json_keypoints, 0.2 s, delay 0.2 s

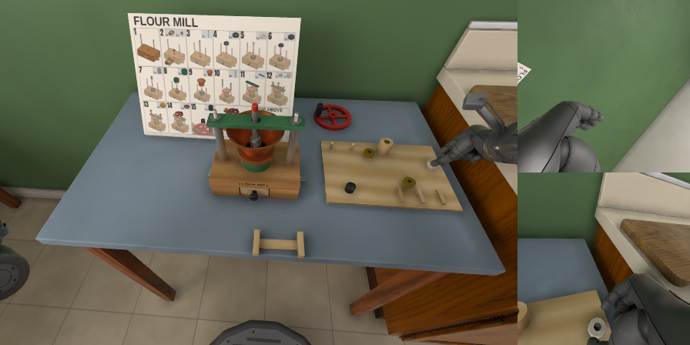R 550 -404 853, 23 26 -94, 76 -65 0, 26, tips 15 19 124, 15 75 126, 7 44 74, -10 40 66, -22 39 59. L 308 440 1123, 0 0 100, -97 -26 0, 96, tips 15 11 123, 21 -104 125, 4 -105 125, -12 -105 122, -28 -103 103. Base. Head 4 45. Camera 132 5 1291, 62 4 -79, 6 -100 -1
{"right": {"points": [522.5, -435.7, 965.5, 532.2, -389.6, 852.9, 567.0, -419.2, 853.0], "thumb": [15.1, 18.7, 123.9], "index": [14.9, 75.0, 125.6], "middle": [6.6, 43.8, 73.8], "ring": [-10.0, 40.4, 66.0], "little": [-21.7, 38.7, 59.5]}, "left": {"points": [308.1, 440.1, 1002.5, 252.1, 425.1, 1122.5, 364.1, 455.3, 1122.5], "thumb": [15.0, 10.8, 123.5], "index": [20.6, -103.8, 124.6], "middle": [3.6, -104.6, 124.8], "ring": [-12.1, -105.0, 121.7], "little": [-28.1, -103.1, 103.0]}, "base": [0.0, 0.0, 0.000], "head": [0.062, 0.785]}

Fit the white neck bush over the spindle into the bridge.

{"right": {"points": [524.0, -437.8, 947.8, 534.4, -392.8, 835.1, 566.6, -420.7, 834.9], "thumb": [15.1, 19.7, 124.1], "index": [14.9, 73.8, 125.6], "middle": [6.6, 43.9, 73.1], "ring": [-10.0, 39.4, 66.0], "little": [-21.5, 38.7, 59.5]}, "left": {"points": [307.9, 440.0, 1002.6, 251.9, 425.1, 1122.6, 363.9, 455.3, 1122.6], "thumb": [15.3, 10.6, 123.5], "index": [20.9, -104.2, 124.3], "middle": [3.6, -105.2, 125.0], "little": [-28.0, -102.9, 103.7]}, "base": [0.0, -0.1, 0.000]}
